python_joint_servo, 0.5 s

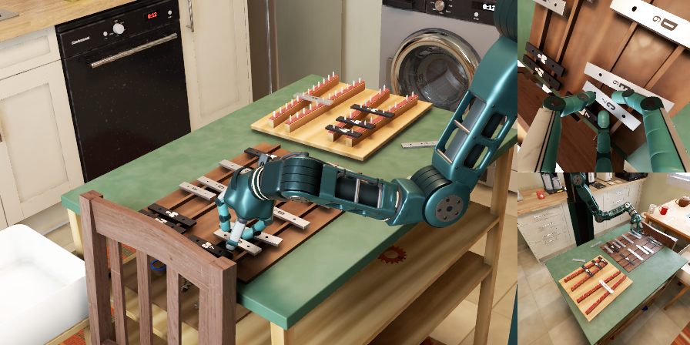R joints -79 20 96 -53 -74 -128, 308 456 38, 41 17 -90, -83 -34 -44, 30, tips 0 -23 152, 20 12 152, -21 12 153. Torso joints 646. Base. Camera -758 879 802, 80 -36 -48, -43 -90 -5
arm.servo_j([-1.381, 0.350, 1.672, -0.921, -1.294, -2.236])
arm.gripper.move(0.030)
arm.move_thumb(0.000, -0.023, 0.152)
arm.move_index(0.020, 0.012, 0.152)
arm.move_middle(-0.021, 0.012, 0.153)
torso.move(0.646)
base.move(0.000, 0.000, 0.000)

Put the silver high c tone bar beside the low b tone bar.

arm.gripper.move(0.013)
arm.move_thumb(0.000, -0.013, 0.152)
arm.move_index(0.013, 0.008, 0.152)
arm.move_middle(-0.013, 0.007, 0.153)
